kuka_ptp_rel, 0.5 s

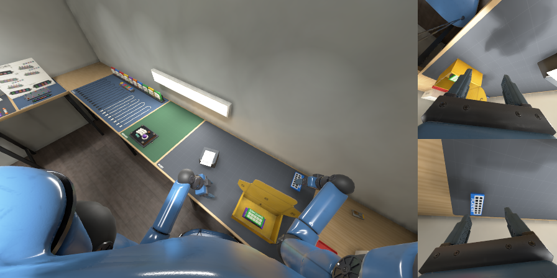R joints 39 8 102 14 -94 -29, 468 -462 179, 35 2 -94, 11 99 6, 74. L joints -14 -14 115 26 -86 -60, 368 44 140, 13 -48 -87, 97 26 0, 67. Torso joints 805. Base. Camera 105 11 925, 62 10 -78, 16 -99 0

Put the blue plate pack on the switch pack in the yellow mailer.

R: PTP_REL {A1 0.08, A2 0.06, A3 -0.14, A4 0.05, A5 0.03, A6 -0.08}
L: PTP_REL {A1 -0.15, A2 0.03, A3 -0.01, A4 -0.08, A5 0.03, A6 0.14}
SET_base({forward 2.8, left -7.7, turn_left 3.15})
